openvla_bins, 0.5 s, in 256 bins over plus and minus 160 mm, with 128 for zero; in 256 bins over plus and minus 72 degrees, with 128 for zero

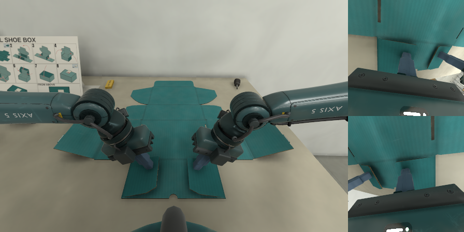R 68 138 403, -38 71 59, 93 30 23, 0. L -72 134 396, 38 72 59, 92 -29 -25, 0. Base. Head 0 39. Camera 384, 0 -78 -63

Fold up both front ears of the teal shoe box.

137 109 112 128 128 128 0 131 137 136 128 128 128 0 128 128 128 128 128
